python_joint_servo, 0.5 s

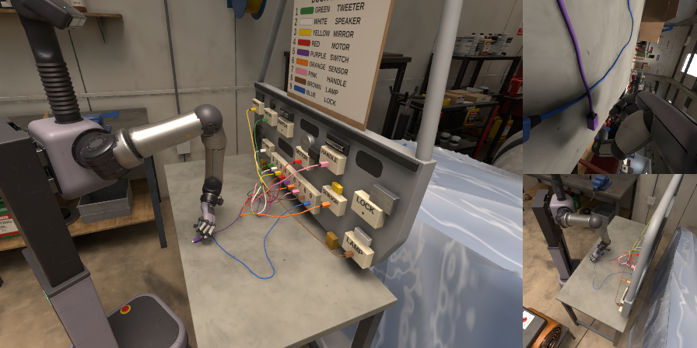R joints 114 28 10 110 -57 -73 133, 249 -268 28, -67 20 -72, -29 -96 0, 15, tips 14 20 90, 14 59 92, 5 36 62, -8 34 56. Torso joints 807. Base. Camera -180 -881 673, 69 54 -48, 63 -77 3
arm.servo_j([1.995, 0.487, 0.174, 1.926, -1.002, -1.278, 2.315])
arm.gripper.move(0.015)
arm.move_thumb(0.014, 0.020, 0.090)
arm.move_index(0.014, 0.059, 0.092)
arm.move_middle(0.005, 0.036, 0.062)
arm.move_ring(-0.008, 0.034, 0.056)
torso.move(0.807)
base.move(0.000, 0.000, 0.000)

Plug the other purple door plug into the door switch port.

arm.servo_j([1.915, 0.472, 0.192, 1.893, -1.034, -1.234, 2.356])
arm.gripper.move(0.016)
arm.move_thumb(0.014, 0.019, 0.090)
arm.move_middle(0.005, 0.037, 0.062)
torso.move(0.806)
